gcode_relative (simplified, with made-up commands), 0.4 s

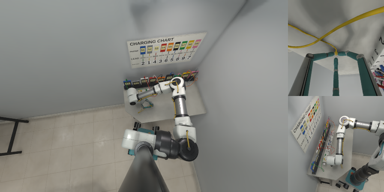R 349 0 24, -1 -61 -79, 86 -41 31, 15, tips 0 -14 199, 12 7 200, -12 7 199. Base. Camera 38 10 1077, 35 7 -93, 20 -98 0

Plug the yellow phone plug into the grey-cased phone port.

G91 G1 X0.4 Y-0.5 Z-6.8 A-0.2 B-0.1 C-0.2 S15.3
